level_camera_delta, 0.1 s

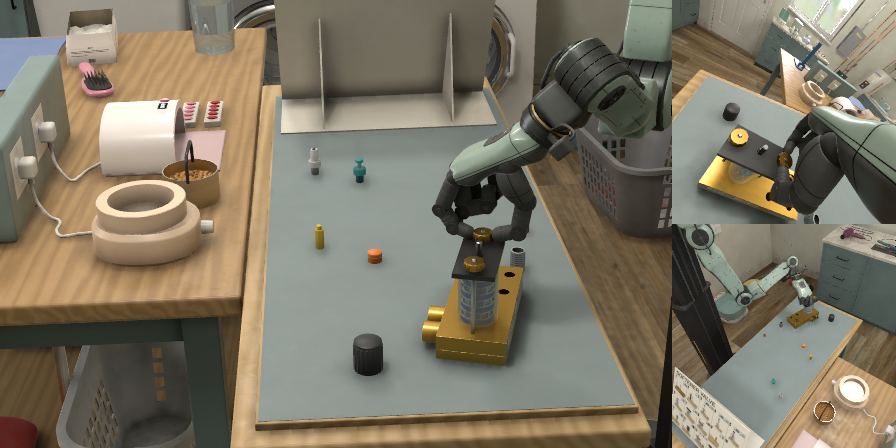R 168 667 1304, 0 100 0, -93 0 38, 12, tips 21 34 129, 24 75 131, 8 54 76, -13 52 67. Base. Camera 808, -1 44 90, 100 3 0

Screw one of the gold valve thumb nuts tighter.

R500500500500500500507t501495500i500506499m500500504r500499503 B500500500
